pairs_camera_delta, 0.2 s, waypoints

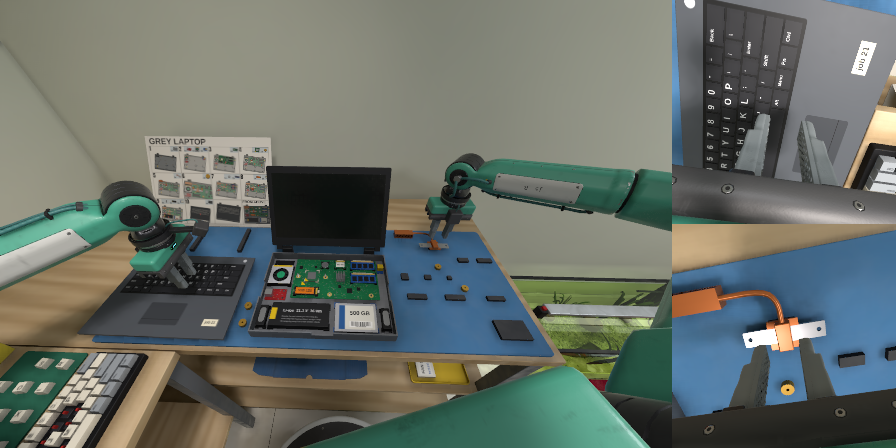R 310 30 678, 0 75 66, 100 2 -2, 28. L -354 125 528, 1 75 66, -4 66 -75, 26. Base. Camera 1340, 0 -75 -66

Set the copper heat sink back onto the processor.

R: position x=+0 y=+14 z=+13 | L: position x=+0 y=+0 z=+0
